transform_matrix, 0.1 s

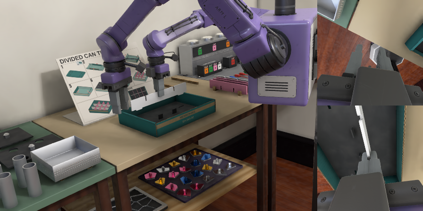R 539 -46 900, -1 0 -100, 92 -38 0, 4. L 499 304 963, 0 0 -100, -7 -100 0, 32. Base. Camera -130 1225 1335, 45 -84 -32, -89 -44 -9
right matrix: 0.383 0.924 -0.005 0.539 0.924 -0.383 0.000 -0.046 -0.002 -0.005 -1.000 0.900; gripper: 0.004
left matrix: 0.998 -0.069 0.000 0.499 -0.069 -0.998 -0.002 0.304 0.000 0.002 -1.000 0.963; gripper: 0.032
base: 0.000 0.000 0.000

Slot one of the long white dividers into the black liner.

right matrix: 0.375 0.927 0.003 0.541 0.927 -0.375 0.001 -0.047 0.002 0.002 -1.000 0.880; gripper: 0.006
